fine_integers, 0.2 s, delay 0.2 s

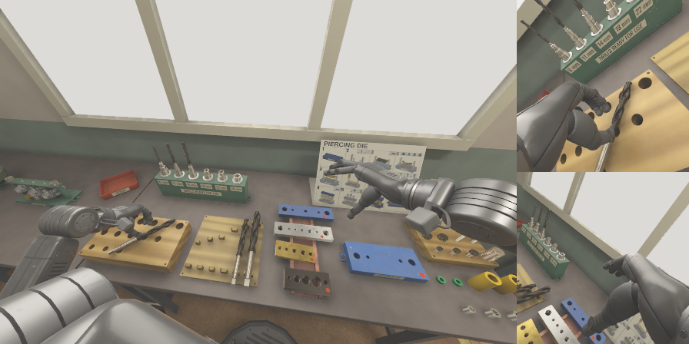R 418 -52 303, 18 45 -88, 66 60 45, 96, tips 15 -12 123, 21 106 124, 4 106 125, -13 107 122, -28 104 102. L 224 519 93, 0 0 -100, -96 -27 0, 29, tips 15 -25 125, 24 -68 125, 6 -69 125, -10 -40 66, -21 -39 60. Base. Head 21 41. Camera 69 32 626, 70 28 -65, 36 -93 0
41756,-5176,30345,-11572,-28110,-7829,9600,1495,-1204,12306,2111,10565,12424,396,10633,12532,-1254,10668,12163,-2815,10436,10223,22413,51906,9350,25040,-18960,-33,2909,1480,-2452,12473,2376,-6845,12542,639,-6877,12519,-989,-3990,6585,-2145,-3900,5973,0,0,0,3735,7113

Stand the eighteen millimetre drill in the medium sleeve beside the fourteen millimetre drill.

41753,-5164,30346,-11574,-28095,-7809,9600,1492,-1200,12307,2112,10562,12425,393,10631,12533,-1256,10666,12164,-2816,10434,10224,22417,51964,9498,21679,-22764,-37,2938,1482,-2463,12473,2374,-6852,12540,636,-6883,12516,-989,-3989,6535,-2126,-3901,5976,4,-17,-1,3752,7110
